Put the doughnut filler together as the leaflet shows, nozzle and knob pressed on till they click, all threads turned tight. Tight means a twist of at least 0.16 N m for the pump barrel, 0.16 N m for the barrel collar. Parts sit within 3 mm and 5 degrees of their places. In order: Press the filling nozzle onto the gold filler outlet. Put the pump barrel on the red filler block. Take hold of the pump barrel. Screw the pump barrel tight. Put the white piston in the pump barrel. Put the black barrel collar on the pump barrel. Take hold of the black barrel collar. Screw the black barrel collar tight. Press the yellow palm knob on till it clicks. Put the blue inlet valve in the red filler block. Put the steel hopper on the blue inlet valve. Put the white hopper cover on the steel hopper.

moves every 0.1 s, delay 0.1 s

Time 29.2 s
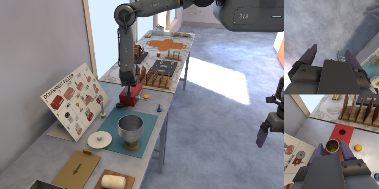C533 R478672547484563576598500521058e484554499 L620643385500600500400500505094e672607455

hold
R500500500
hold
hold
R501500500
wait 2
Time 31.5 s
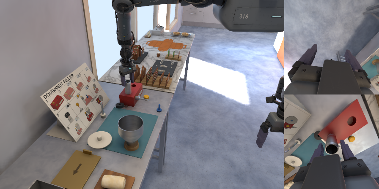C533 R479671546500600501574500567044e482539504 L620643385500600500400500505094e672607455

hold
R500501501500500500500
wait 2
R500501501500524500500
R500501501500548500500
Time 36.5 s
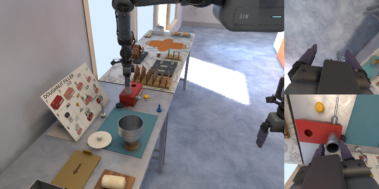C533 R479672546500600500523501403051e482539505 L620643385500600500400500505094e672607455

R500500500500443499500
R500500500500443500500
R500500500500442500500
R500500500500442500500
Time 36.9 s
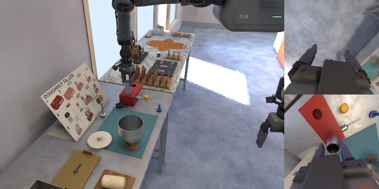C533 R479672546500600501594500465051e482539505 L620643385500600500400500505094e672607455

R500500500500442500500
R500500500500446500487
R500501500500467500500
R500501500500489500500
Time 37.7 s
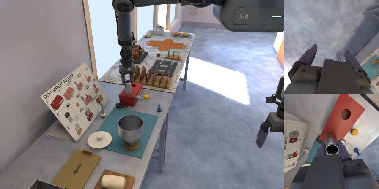C533 R479672546500600501593500537042e482539505 L620643385500600500400500505094e672607455

hold
R500500500500524500500
R500500500500549500500
R499500500500557500500
R499500500500557500500
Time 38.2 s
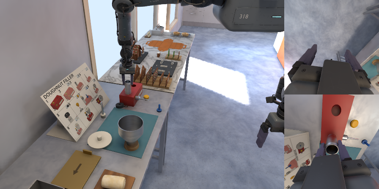C533 R480672546500600501598500481042e482539505 L620643385500600500400500505094e672607455

R498500500500558500500
R497500500500558500500
R497500500500558501500
R496500501500557501500
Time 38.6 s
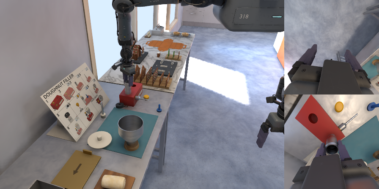C533 R480672546501600500548500412042e482539505 L620643385500600500400500505094e672607455

R496500501500557501500
R495500502501558501500
R495500502501558501500
R495499503501558501500
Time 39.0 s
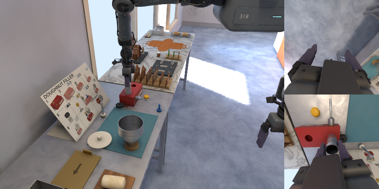C533 R480672545501600500463500407041e482539505 L620643384500600500400500505094e672607455

R497499504501557501500
R497499504501557501500
R497499504501558500500
R498499504501558500500
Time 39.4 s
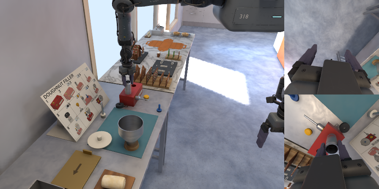C533 R480672545500600499405500469041e482539505 L620643384500600500400500505094e672607455

R498499504501557500500
R498499504501558500500
R499499504501558500500
R499499504501557500500
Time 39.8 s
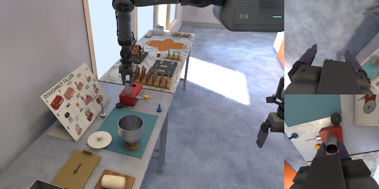C533 R479672545500600499415500553041e482539505 L620643384500600500400500505094e672607455

R499499504501558499500
R499499504501554499510
R500499504501534500500
hold
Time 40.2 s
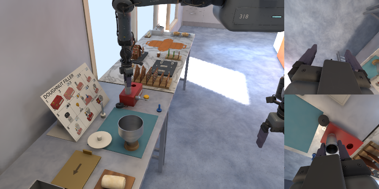C533 R479672545500600500472500596041e482539505 L620643384500600500400500505094e672607455

hold
R500499501
hold
R500500500500496500500
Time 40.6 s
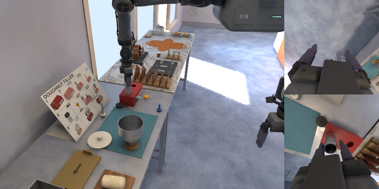C533 R479672546500600501473499596051e482539505 L620643385500600500400500505094e672607455

R500500500500476500500
R500500500500454499500
R500500500500444499500
R500500500500442500500
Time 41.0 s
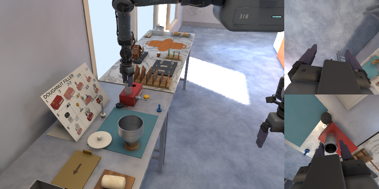C533 R479672546500600501425500566051e482539505 L620643385500600500400500505094e672607455

R500500500500443500500
R500500499500443500500
R499500499500442500500
R500500500500442500500
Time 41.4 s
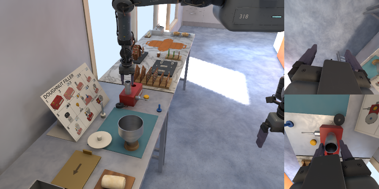C533 R479672546500600501401500485051e482539505 L620643385500600500400500505094e672607455

R500500501500442500500
R500500500500443500500
R500500500500443500500
R500500500500442500500
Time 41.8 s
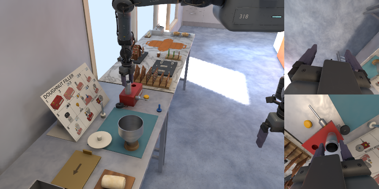C533 R479672546500600500449500414051e482539505 L620643385500600500400500505094e672607455

R500500500500442500500
R500500500500442500500
R500500500500442500500
R500500500500442500500
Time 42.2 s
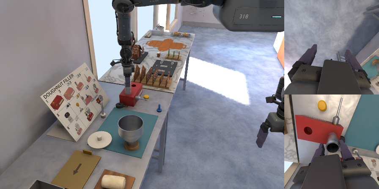C533 R479672546500600500533500406051e482539505 L620643385500600500400500505094e672607455

R500500500500443500500
R500500500500443500500
R501500500501442500500
R501500500501442500500
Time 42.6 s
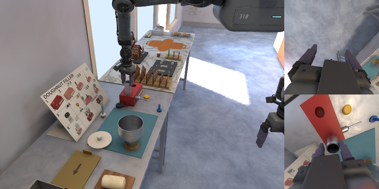C533 R479672546500600501594501465051e482539505 L620643385500600500400500505094e672607455

R500500500500443499500
R499500500500447499487
R500501500500466500500
R500501500
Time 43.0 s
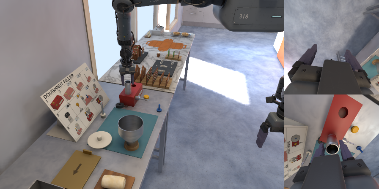C533 R479672546500600501593500536051e482539505 L620643385500600500400500505094e672607455

hold
hold
R500501500
hold
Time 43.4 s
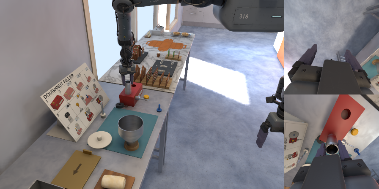C533 R479672546500600501593500537042e482539505 L620643385500600500400500505094e672607455

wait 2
R500501500500524500500
R500501500500548500500
R499501500500557500500
R499500500500558500500
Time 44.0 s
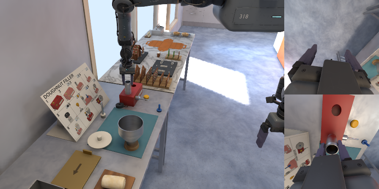C533 R480672546500600501598500481042e482539505 L620643385500600500400500505094e672607455

R498500500500559500500
R497500500500559501500
R497500500500558501500
R496500501500558501500
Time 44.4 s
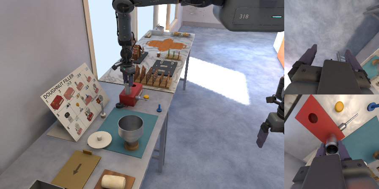C533 R480672546500600500548500412042e482539505 L620643385500600500400500505094e672607455

R496500501500559501500
R495500502501559501500
R495500502501558501500
R495500503501558501500
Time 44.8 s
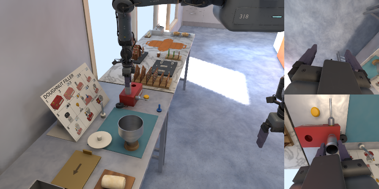C533 R480672545501600500464500407041e482539505 L620643384500600500400500505094e672607455

R497500504501559501506
R498500503501559501500
R498500504501559500500
R498500504501558500500
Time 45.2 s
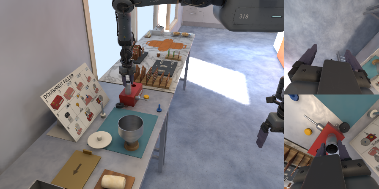C533 R480672545500600500405500469041e482539505 L620643384500600500400500505094e672607455

R498499504501558500500
R498499504501558500500
R499499504501559500500
R499499504501559500500
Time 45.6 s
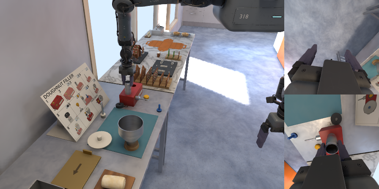C533 R480673545500600500415500553041e482539505 L620643384500600500400500505094e672607455

R499499504501559500500
R499499504501555500510
R499499504501534500500
hold
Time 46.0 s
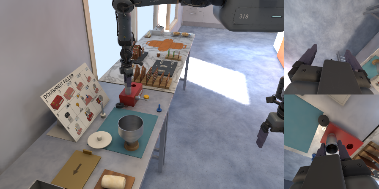C533 R479673545499600500471500596043e482539505 L620643384500600500400500505094e672607455

hold
R500500499500497499500
R501500499500476499500
R500500500500454500500
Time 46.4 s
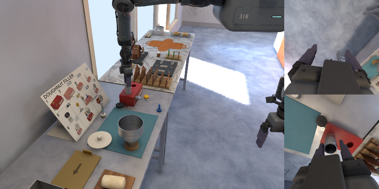C533 R479672546500600501458500591051e482539505 L620643385500600500400500505094e672607455

R500500500500445500500
R500500500500443500500
R500500500500442500500
R500500500500442500500
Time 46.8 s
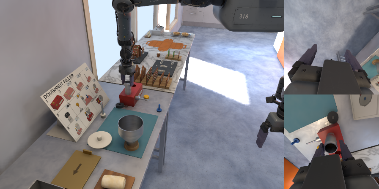C533 R479672546500600501404500528051e482539505 L620643385500600500400500505094e672607455

R500500500500442500500
R500500500500443500500
R500500500500443500500
R500500500500443499500
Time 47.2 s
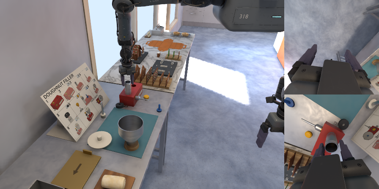C533 R479672546500600500417500444051e482539505 L620643385500600500400500505094e672607455

R500500500500442499500
R500500500500442500500
R500500500500442500500
R500500500500442500500
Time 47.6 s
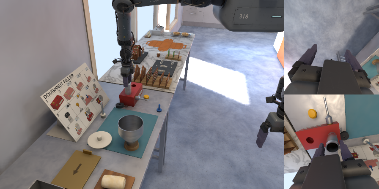C533 R479672546500600501490501401051e482539505 L620643385500600500400500505094e672607455

R500500500500443500500
R500500500500443500500
R500500500500442500500
R500500500500442500500
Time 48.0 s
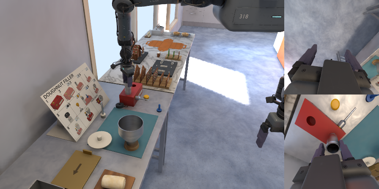C533 R479672546500600501570501428051e482539505 L620643385500600500400500505094e672607455

R500500500500443500500
R500500500500442499500
R500500500500442499500
R500500500500447500486
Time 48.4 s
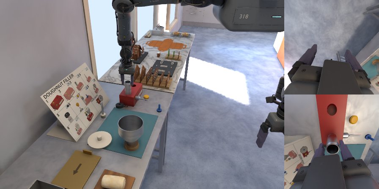C533 R479672546500600501600500508051e482539505 L620643385500600500400500505094e672607455

R500501500500467500500
hold
R500501500500498500500
hold
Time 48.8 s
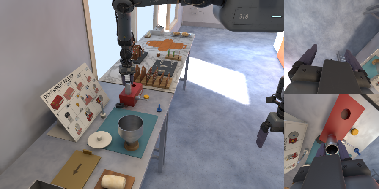C533 R479673546500600501593500537041e482540505 L620643385500600500400500505094e672607455

hold
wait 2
R500501500500525500500
R500501500500549500500
R499501500500557500500
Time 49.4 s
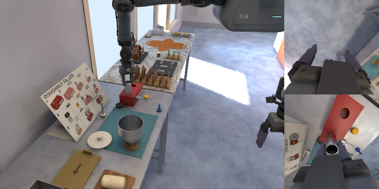C533 R480673546500600501599500512041e482540505 L620643385500600500400500505094e672607455

R499500500500558501500
R498500500500558501500
R497500500500558501500
R496500500500558501500
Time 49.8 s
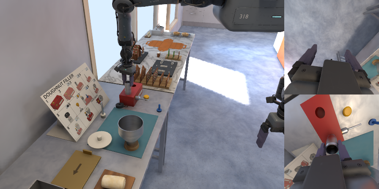C533 R480673546501600500573500432041e482539505 L620643385500600500400500505094e672607455

R496500501500558501500
R496500501501558501500
R495500502501558501500
R495500503501558501500
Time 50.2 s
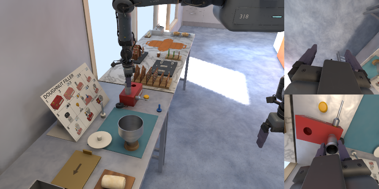C533 R480673545501600500495500400042e482539505 L620643384500600500400500505094e672607455

R495500503501558501500
R497500503501558501500
R497500504501558501500
R497500504501558501500
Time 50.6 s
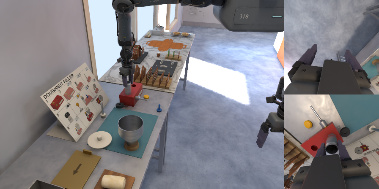C533 R480673545500600500420500440041e482539505 L620643384500600500400500505094e672607455

R497500504501558500500
R498500505501558500500
R498499505501558500500
R499499505501558500500
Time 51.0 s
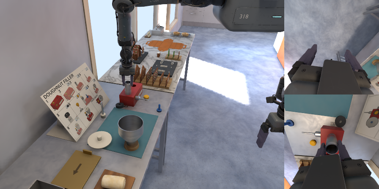C533 R480673545500600499403500523041e482539506 L620643384500600500400500505094e672607455

R499499505501558500500
R499499504501559500500
R500499504501555499500
R498499503501535500500
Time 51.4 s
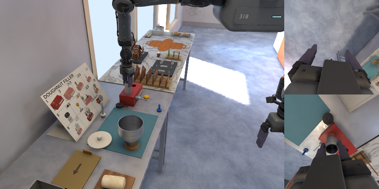C533 R480673545500600500454500589042e482539506 L620643385500600500400500505094e672607455

R497499503500513500505
hold
R498499503
hold
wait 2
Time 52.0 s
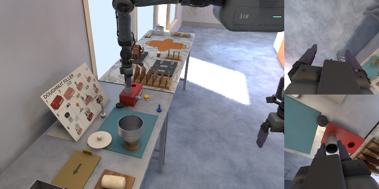C533 R480673545500600500472500596041e482539506 L620643384500600500400500505094e672607455

hold
R499500501500500500500
hold
hold
hold
R500500500
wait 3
R500500501500500500513
R499499502500501500500
R498499503
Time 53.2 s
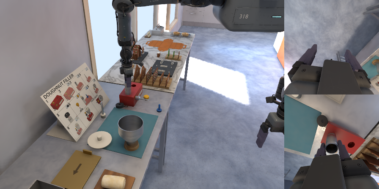C533 R480673545500600500472500596041e482539506 L620643385500600500400500505094e672607455

hold
hold
R500500500500501500500
hold
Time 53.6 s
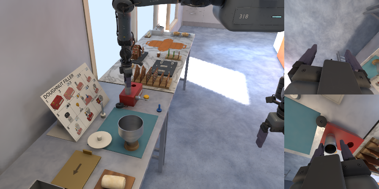C533 R479673546500600500473500596054e482539506 L620643385500600500400500505094e672607455

R500500499
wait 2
R500499500
R500493500
R499485499
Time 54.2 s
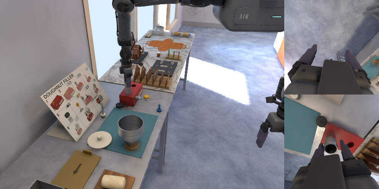C533 R479672546500600500473500596054e482539505 L620643385500600500400500505094e672607455

R493478493500498500500
R487475487500493500478
R478484477500480500500
R471496469500467500500
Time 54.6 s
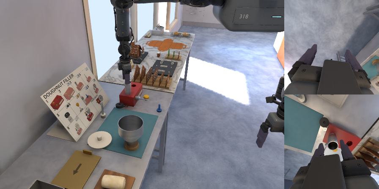C533 R475663542500600501465499594054e480531497 L620643385500600500400500505094e672607455

R469503466500461500500
R470504468500459500500
R471504469500458500500
R471505469500458500500
